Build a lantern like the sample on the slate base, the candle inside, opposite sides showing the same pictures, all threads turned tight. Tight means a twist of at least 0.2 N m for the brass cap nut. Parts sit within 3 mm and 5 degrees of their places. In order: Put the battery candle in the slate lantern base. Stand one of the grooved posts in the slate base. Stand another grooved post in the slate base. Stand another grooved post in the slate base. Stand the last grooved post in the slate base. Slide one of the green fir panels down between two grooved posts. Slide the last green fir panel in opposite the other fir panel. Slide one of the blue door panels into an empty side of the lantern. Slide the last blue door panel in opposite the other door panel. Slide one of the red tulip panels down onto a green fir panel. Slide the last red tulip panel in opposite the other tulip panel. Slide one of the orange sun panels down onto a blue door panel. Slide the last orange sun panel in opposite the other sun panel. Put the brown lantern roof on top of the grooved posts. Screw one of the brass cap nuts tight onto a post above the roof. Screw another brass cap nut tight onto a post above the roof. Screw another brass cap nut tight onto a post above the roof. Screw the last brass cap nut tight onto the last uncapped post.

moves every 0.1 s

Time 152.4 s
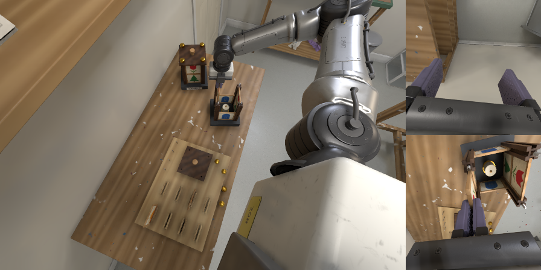C569 R520652372500600500600500497004e593570359 L414647135500600500453500412094e466566082 E438568

R500532500
R500540499
R500537500
R501528500
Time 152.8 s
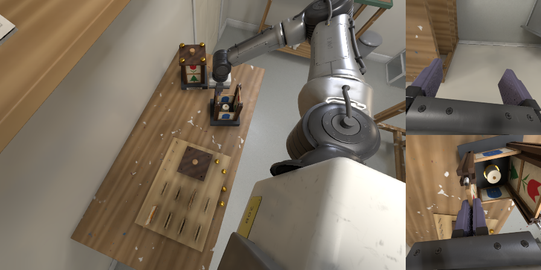C569 R520668372500600500600500497004e586573362 L414647135500600500453500412094e466566082 E438568

R500517500
R500508500
hold
hold
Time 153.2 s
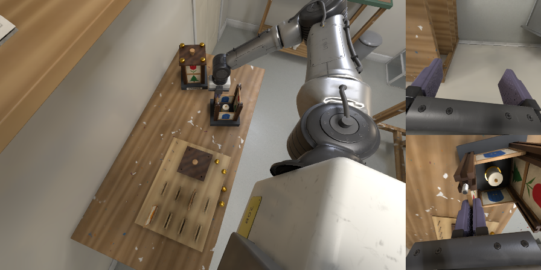C569 R520671372500600500600500497004e584574363 L414647135500600500453500412094e466566082 E438568

R500501500501500500514
hold
hold
hold
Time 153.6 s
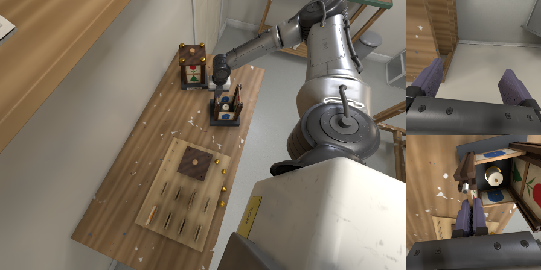C569 R520671371500600500600500498004e584574363 L414647135500600500453500412094e466566082 E438568

hold
hold
hold
hold
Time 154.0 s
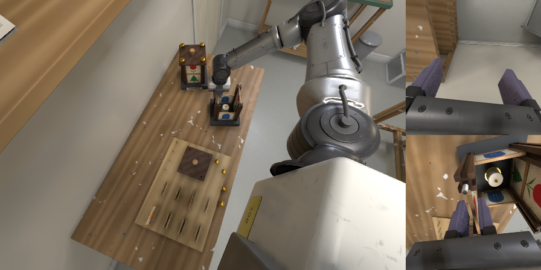C569 R520671372500600501600500497018e583574363 L414647135500600500453500412094e466566082 E438568

hold
hold
R499486498500501500506
R497472493500502500500
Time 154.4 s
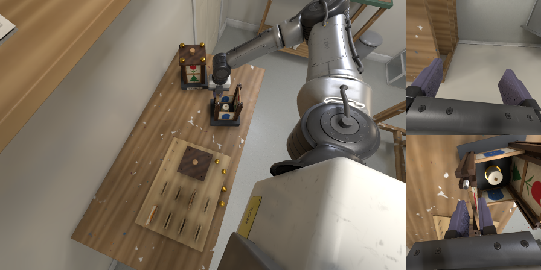C569 R520669371500600501600500497018e584574362 L414647135500600500453500412094e466566082 E438568

R491464482500503500500
R485466470499503500500
R479472459499504500500
R478482453500504500500e484498506
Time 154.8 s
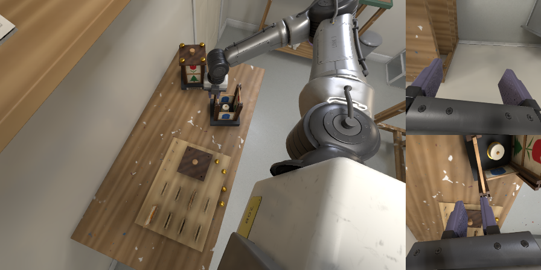C569 R513654358500600500600500491024e587572362 L414647135500600500453500412094e466566082 E438568

R478490450500503500500e474498509
R479496449500503500500
R480501447499504500500
R481504446499504500500
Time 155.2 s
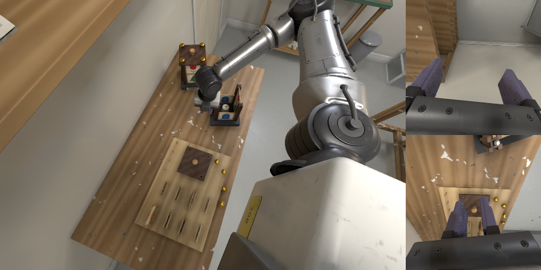C569 R504653336500600500599500486024e574572365 L414647135500600500453500412094e466566082 E438568

R481506446500504500500
R483508447500504500500e447510504
R485511446499504500500
R486512447499504500500
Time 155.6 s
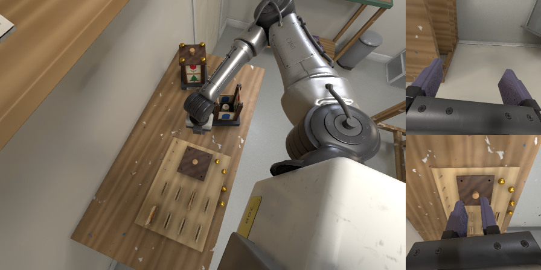C569 R497656314500600500598500481024e553576367 L414647135500600500453500412094e466566082 E438568

R487513447500504500500
R488514447500504500500
R490516446499503500500
R491517447499503500500
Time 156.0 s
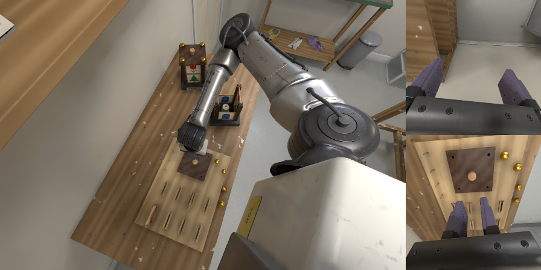C569 R493663292500600500597500476024e530587362 L414647135500600500453500412094e466566082 E438568

R492518447500504500500e449532472
R493519447500504500500e453533467
R494521448500504500500e459535464
R496523449500504500500e465537461
